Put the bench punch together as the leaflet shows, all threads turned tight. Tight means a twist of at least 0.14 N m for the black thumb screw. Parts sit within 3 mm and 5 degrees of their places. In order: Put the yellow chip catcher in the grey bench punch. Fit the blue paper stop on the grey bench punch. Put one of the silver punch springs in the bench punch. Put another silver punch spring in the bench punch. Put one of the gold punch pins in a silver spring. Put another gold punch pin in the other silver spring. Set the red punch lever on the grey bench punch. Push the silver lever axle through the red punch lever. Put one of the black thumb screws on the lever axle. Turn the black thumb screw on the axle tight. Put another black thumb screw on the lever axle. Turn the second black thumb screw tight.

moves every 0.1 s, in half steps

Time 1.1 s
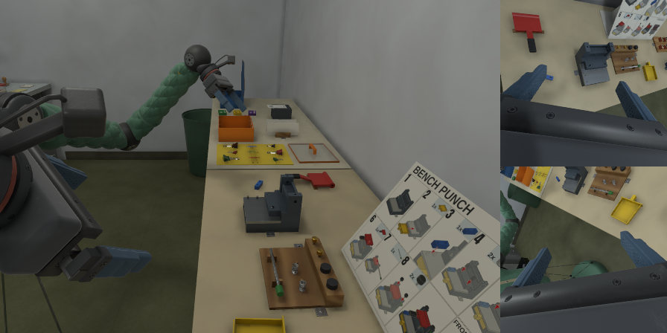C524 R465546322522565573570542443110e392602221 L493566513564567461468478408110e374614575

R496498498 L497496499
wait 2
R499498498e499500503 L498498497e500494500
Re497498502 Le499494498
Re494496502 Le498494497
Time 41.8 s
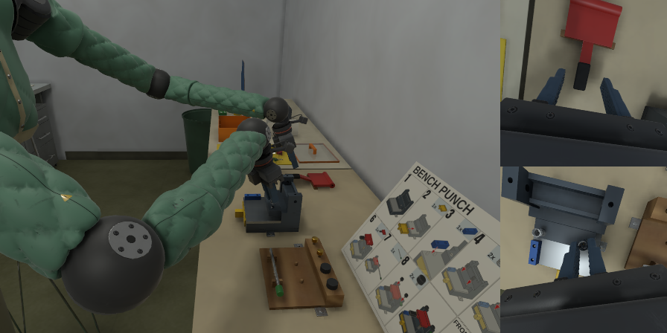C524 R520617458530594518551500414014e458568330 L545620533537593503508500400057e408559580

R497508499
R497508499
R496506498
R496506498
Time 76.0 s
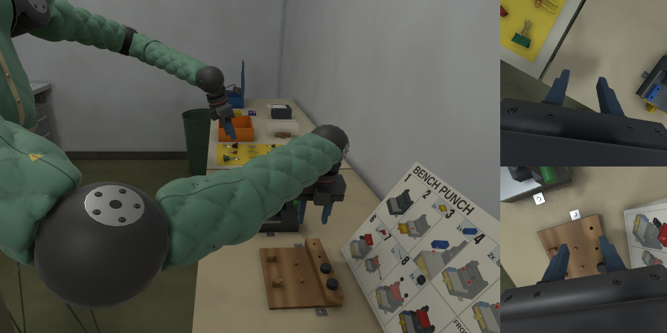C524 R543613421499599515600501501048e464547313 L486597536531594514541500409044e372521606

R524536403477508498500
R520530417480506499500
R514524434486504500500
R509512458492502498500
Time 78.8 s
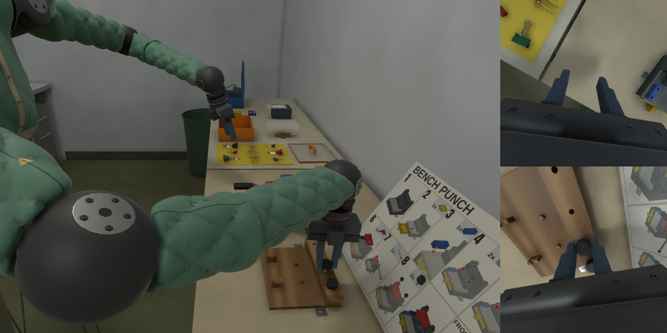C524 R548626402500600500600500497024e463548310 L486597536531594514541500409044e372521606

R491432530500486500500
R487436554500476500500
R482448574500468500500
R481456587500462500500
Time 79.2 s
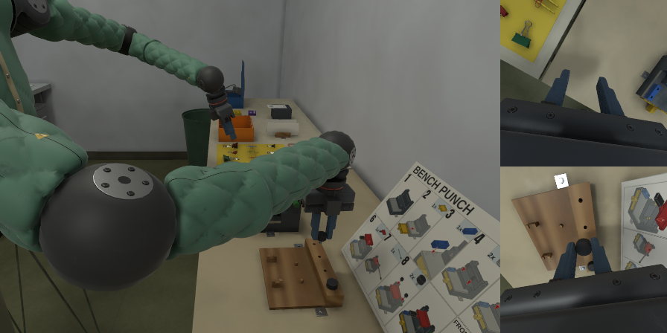C524 R546614414500600500599500516024e467542314 L486597536531594514541500409044e372521606

R482456586500460500500
R480456585500460500500
R480456585500462500500
R480458585502462499500
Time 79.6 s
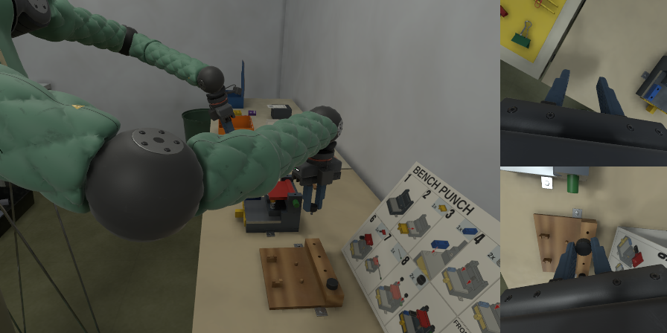C524 R542606433500600500590500543024e472538326 L486597536531594514541500409044e372521606

R481464587503462501500e518492582
R480472590500460500500e514494587
R478484594500460500500
R478492594500462500500
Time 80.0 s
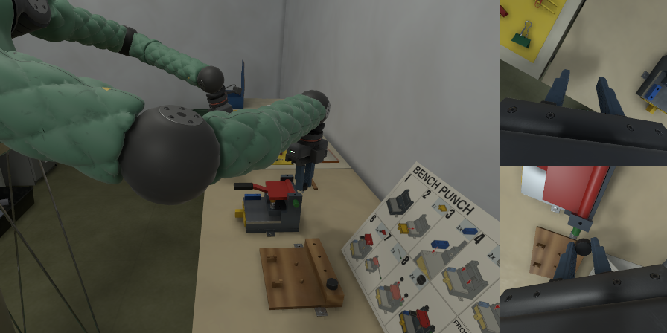C524 R539602452500600500575500566024e475535340 L486597536531594514541500409044e372521606

R479496595500462500500
R479496595502460499500
R480496593502460499500
R480496585502464499500
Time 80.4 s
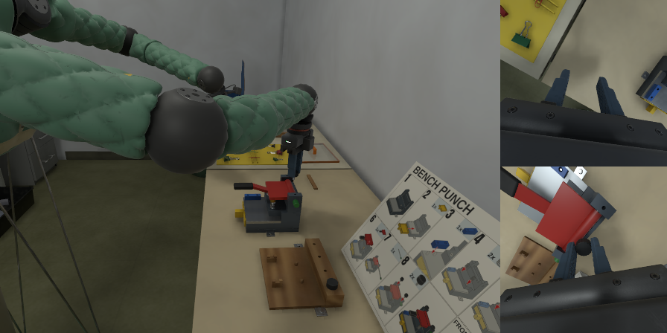C524 R535602472500600500553500585024e476533358 L486597536531594514541500409044e372522606

R481498577500468500500
R486502559500476500500
R489506541502482499500
R493504519502490499500
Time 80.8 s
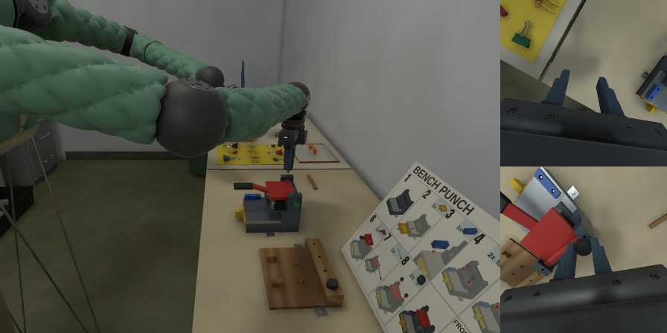C524 R533603484500600500538500592024e475532370 L486597536531594514541500409044e372522606

hold
hold
hold
hold
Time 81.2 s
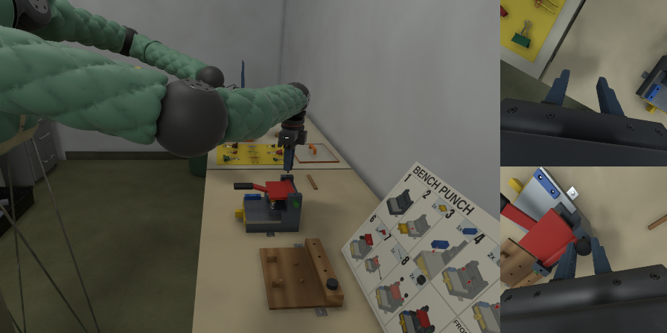C524 R533603484500600500538500593024e475532371 L486597536531594514541500409044e372522606

hold
R497498499
R496502498
R496506498
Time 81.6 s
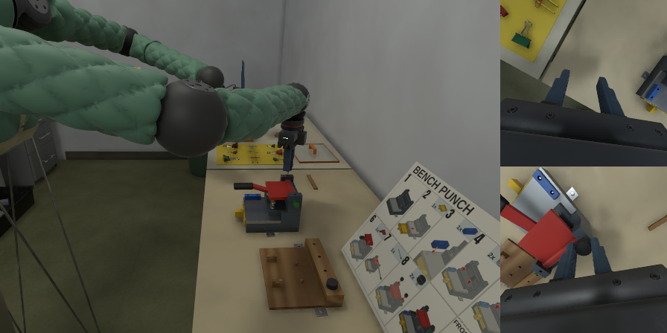C524 R533604484500600500538500593024e475533371 L486597536531594514541500409044e372522606

R498506497
R499506498
R499506498
R497506499
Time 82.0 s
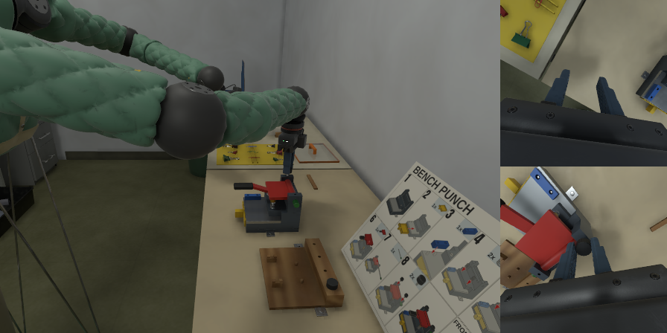C524 R533606484500600500538500593024e475534372 L486597536531594514541500409044e372522606

R496504498
R496506498
R498506497
R498504497
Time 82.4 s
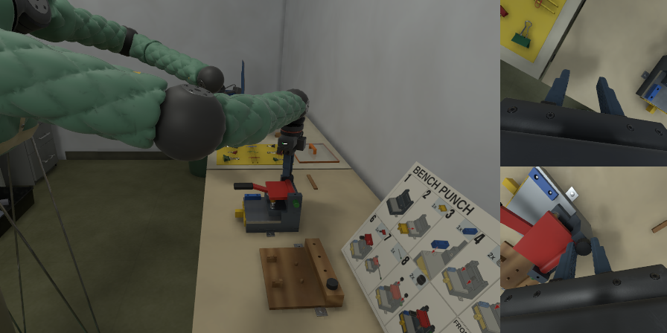C524 R533608484500600500538500593024e475535372 L486597536531594514541500409044e372522606

hold
R499496498
hold
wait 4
R499498498500516500500
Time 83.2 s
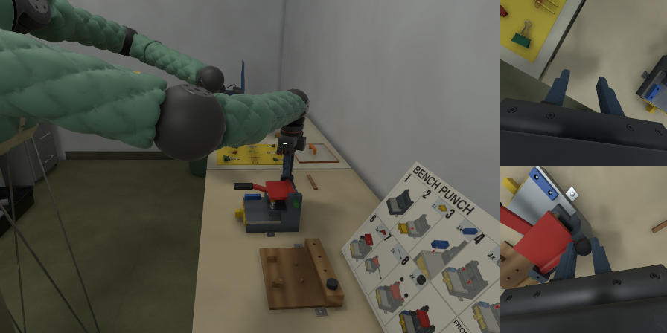C524 R533608484500600500538500593024e474535372 L486597536531594514541500409044e372522606

R499498498500536500500
R499498498500566500500
R499498498499594498500
R499498498499606498500
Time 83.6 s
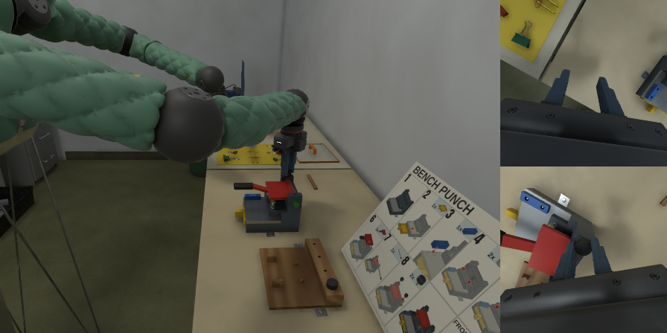C524 R533608484500600500574500567024e474536372 L486597536531594514541500409044e372522606

R499498498502608499500
R499498498502612499500e487528523
R499498498500610500500
R497498499500612500500
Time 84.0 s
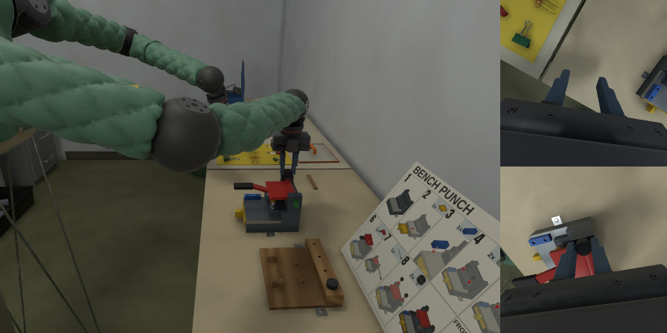C524 R533608484500600500600500495024e472540373 L486597536531594514541500409044e372522606

R497498499502610499500
R497498499502610499500
R497498499502610499500e484530527
R497498499500608500500
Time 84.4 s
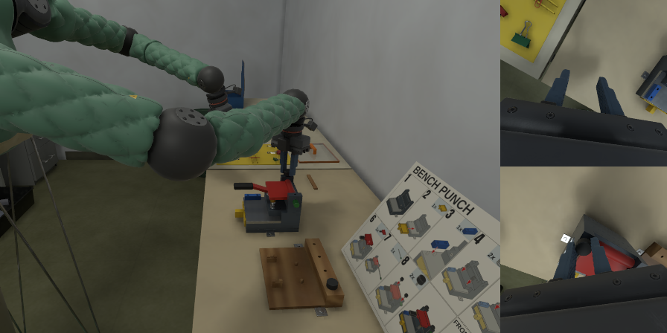C524 R533608484500600500567500426024e471545373 L486597536531594514541500409044e372522606

R497498499500612500500
R497498499502612499500
R497498499502612499500
R497498499502608499500
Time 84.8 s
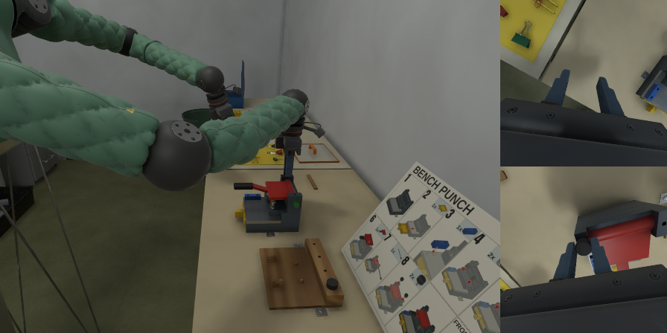C524 R533608484500600500494500400024e468550374 L486597536531594514541500409044e372522606

R497498499500612500500e480530532
R496498501500612500500
R496498501502612499500
R497498502502610499500
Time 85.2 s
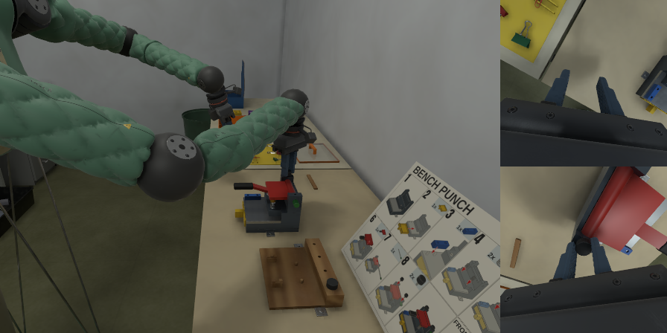C524 R533608484500600499424500435024e465556376 L486597536531594514541500409044e372522606

R497498502503610501500
R497498502503610501500e475528538
R498498501502602499510
R498498501502566499508
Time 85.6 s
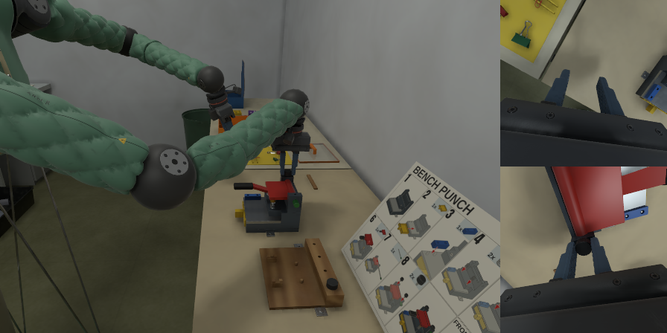C524 R533608484500600499400500506023e461562380 L486597536531594514541500409044e372522606

R498498501502528499500
hold
R498494497500492500500
R498494497500454500500
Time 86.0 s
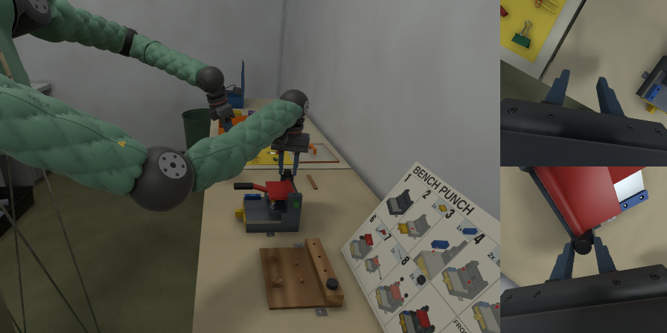C524 R533609484500600500401500516032e460563380 L486597536531594514541500409044e372522606

R496494498500412500500
R496496498500388500500
R498496497500384500500
R499496498501384502500e515468509
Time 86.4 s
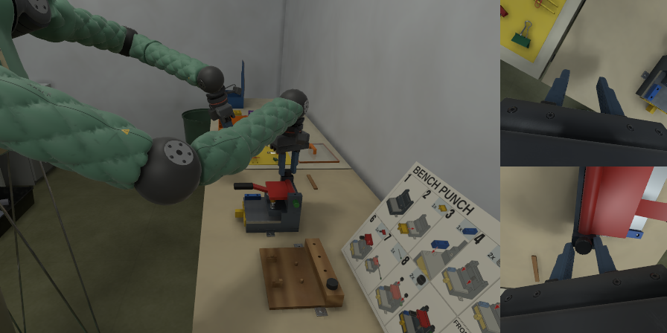C524 R533608484500600500415500447032e464557377 L486597536531594514541500409044e372522606

R498496497501384502500
R496496498500386500500
R498496497500384500500
R497496499500386500500
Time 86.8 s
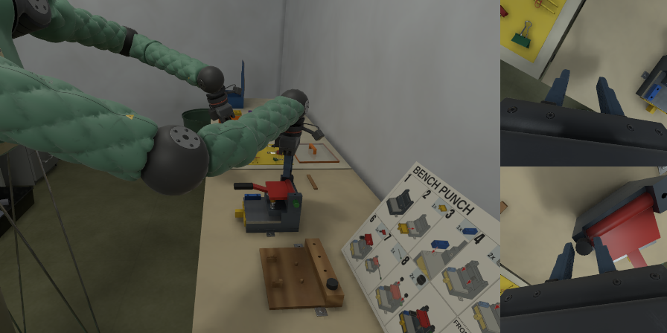C524 R533608484500600500482500402032e468551375 L486597536531594514541500409044e372522606

R499496498500384500500
R499494498500386500500e505476516
R498496497501384502500
R496496498501384502500
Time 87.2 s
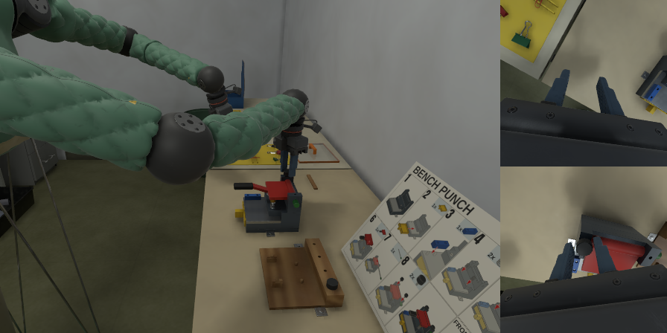C524 R533608484500600500561500421032e470546373 L486597536531594514541500409044e372522606

R498496497500384500500
R499496498500386500500
R496496498500382500500
R497496499500386500500e500486519
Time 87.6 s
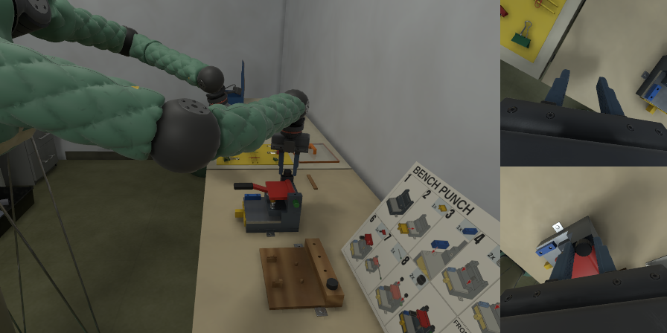C524 R533609484500600500600500492032e473540373 L486597536531594514541500409044e372522606

R498496497500384500500
R496498498501384502500
R499494498501384502500
R499494498500384500500
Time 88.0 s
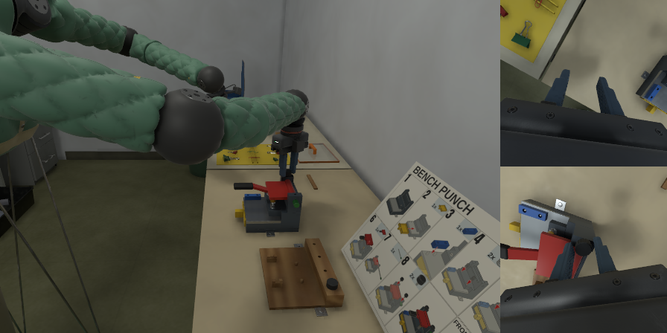C524 R533608484500600500573500569032e474536372 L486597536531594514541500409044e372522606

R497496499500384500500
R496496498500386500500e498494523
R498496497500384500500
R498496497500384500500
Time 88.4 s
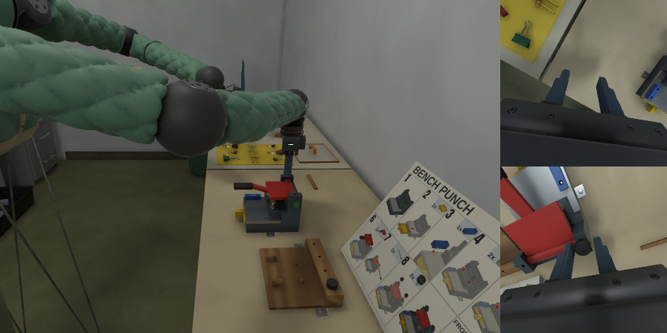C524 R533608484500600500498500600032e475533372 L486597536531594514541500409044e372522606

R499496498500384500500
R497496499500386500500
R496496498500394500500
R496496498500430500500
